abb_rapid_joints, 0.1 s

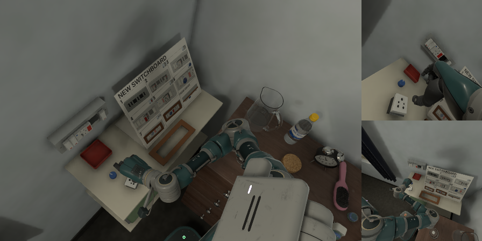R joints 43 35 -85 129 -14 -80 69, 444 25 112, 43 1 -90, 85 34 41, 41, tips 15 8 124, 15 86 126, 6 43 74, -10 41 66, -21 39 60. Torso joints 900. Base. Camera 151 142 1011, 31 -40 -86, -66 -74 11
MoveAbsJ [43.3,35.2,-85.2,129.0,-13.9,-80.2,69.2], vmax, fine, tool0;
g_MoveTo 41.2;
Set_thumb [14.6,8.3,124.3];
Set_index [14.9,85.5,125.6];
Set_middle [6.0,43.4,74.1];
Set_ring [-9.9,40.5,66.1];
Set_little [-21.0,38.7,59.9];
Set_torso [899.9];
Set_base [0.0,0.0,0.0];

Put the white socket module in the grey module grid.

MoveAbsJ [45.3,36.5,-84.6,128.6,-1.9,-77.5,66.9], vmax, fine, tool0;
g_MoveTo 41.6;
Set_thumb [14.6,8.4,124.3];
Set_index [14.8,85.7,125.6];
Set_middle [5.7,43.2,74.0];
Set_ring [-9.9,40.6,66.1];
Set_little [-20.8,38.6,60.0];
Set_torso [898.7];
Set_base [-0.3,0.1,0.0];
